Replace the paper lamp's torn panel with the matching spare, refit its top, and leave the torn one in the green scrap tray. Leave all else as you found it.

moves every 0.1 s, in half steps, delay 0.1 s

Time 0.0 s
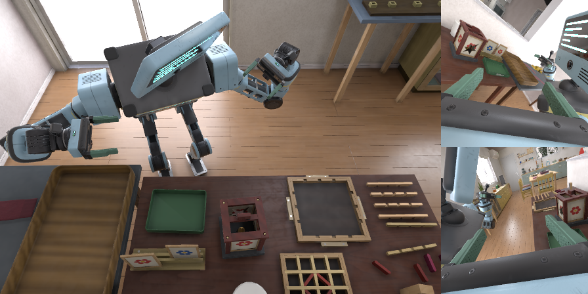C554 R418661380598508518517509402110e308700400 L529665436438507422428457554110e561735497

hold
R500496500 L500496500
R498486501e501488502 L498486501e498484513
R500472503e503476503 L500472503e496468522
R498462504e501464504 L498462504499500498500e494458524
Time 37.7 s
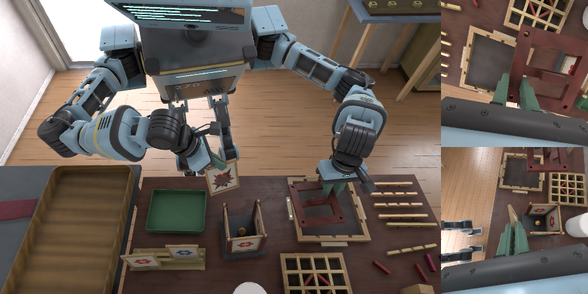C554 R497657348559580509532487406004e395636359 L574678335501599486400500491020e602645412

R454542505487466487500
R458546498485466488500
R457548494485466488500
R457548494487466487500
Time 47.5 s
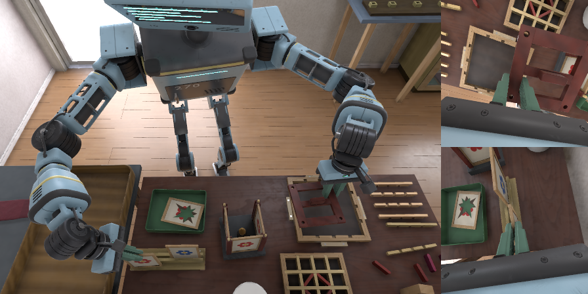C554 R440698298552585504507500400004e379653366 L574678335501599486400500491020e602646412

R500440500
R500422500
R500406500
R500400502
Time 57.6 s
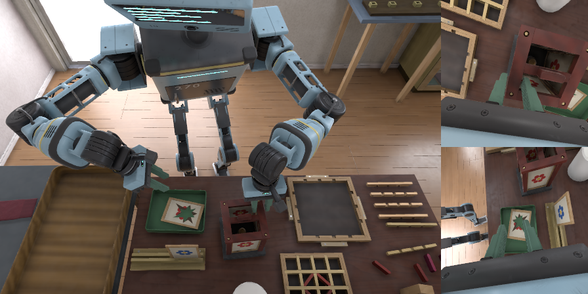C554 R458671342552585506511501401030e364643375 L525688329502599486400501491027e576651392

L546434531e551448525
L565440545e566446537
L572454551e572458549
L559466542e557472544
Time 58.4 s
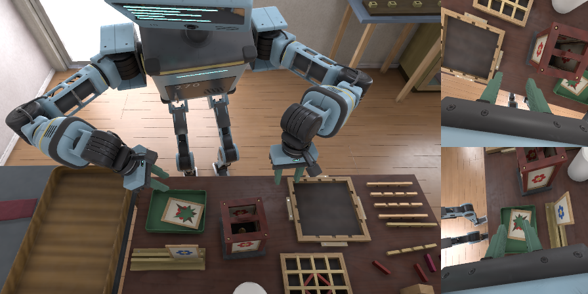C554 R458671342552585506511500401030e364643375 L542670342502599486400501491044e594637403

L500500500
hold
hold
hold
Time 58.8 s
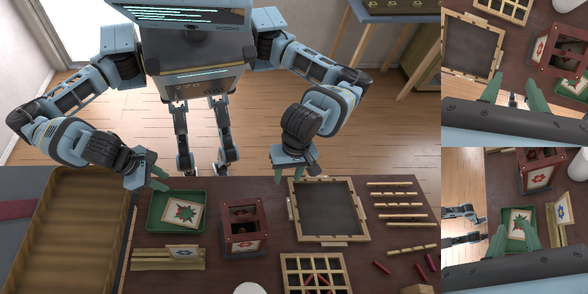C554 R458671342552585506511501401030e364643375 L542670342503599486400501491044e594637403

hold
hold
hold
hold
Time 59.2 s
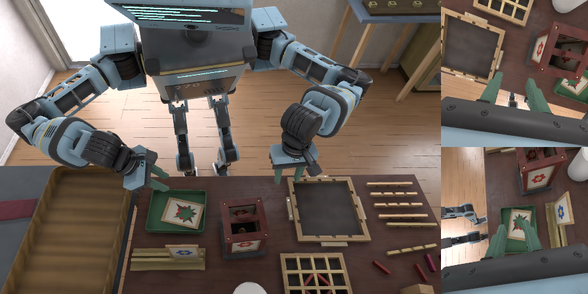C554 R458671342552585506511501401030e364643375 L542670342503599486400501491044e594637403

done
